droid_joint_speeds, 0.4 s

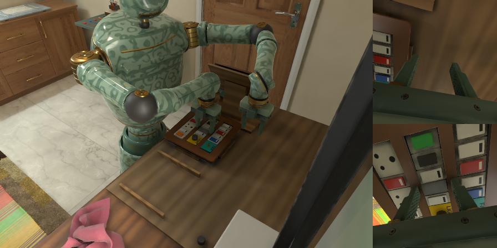R joints 103 2 -99 101 -121 97 147, 399 62 74, -2 1 -100, 98 22 -2, 56. L joints 114 32 -107 92 -110 94 -47, 557 160 111, 0 0 -100, 98 22 0, 57. Torso joints 216. Base. Camera 943 -507 740, -58 50 -64, 66 75 -1

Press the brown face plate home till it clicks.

[0.01, 0.01, -0.02, 0.05, -0.04, 0.00, 0.04, 0.49, 0.00, 0.00, 0.00, 0.00, 0.00, 0.00, 0.00, 0.48, 0.000, 0.000, 0.000, 0.000]
